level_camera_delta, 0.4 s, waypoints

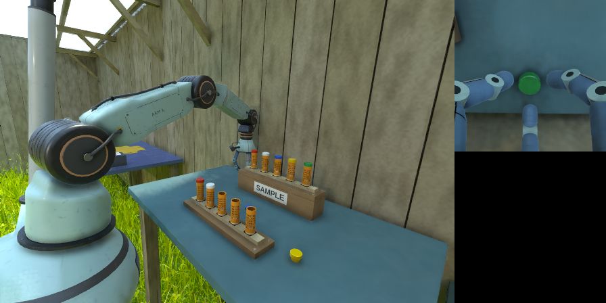R 94 307 966, 0 100 -1, -19 1 98, 41, tips 0 -29 146, 25 14 147, -25 14 147. Base. Camera 346, 1 22 97, 100 -2 0

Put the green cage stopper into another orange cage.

R502514500500500500489t500504501i495497500m505497500 B499500500
